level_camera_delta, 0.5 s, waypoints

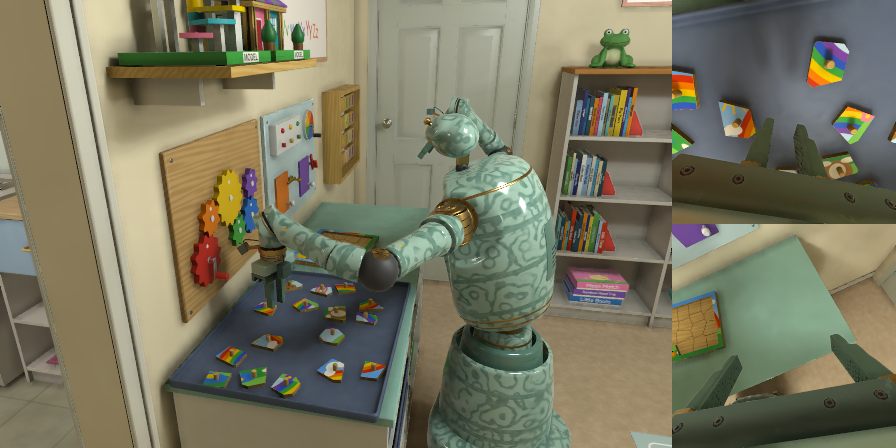R 346 388 1862, -51 83 24, 42 0 91, 110. L -160 603 1084, 0 100 -1, 59 0 81, 26. Base. Camera 686, 0 34 94, 100 1 0

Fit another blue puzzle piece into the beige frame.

R500500500 L492519424500503500500 B500500500
